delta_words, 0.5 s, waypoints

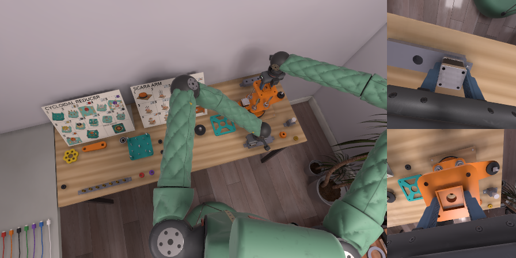R 391 1031 634, 0 100 0, 97 0 26, 49. L 357 1285 396, 0 100 0, -97 0 -26, 42. Base. Camera 1329, 0 94 35, 100 0 0

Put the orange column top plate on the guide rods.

R down 10 close 10 L up 1 close 10 B500500500
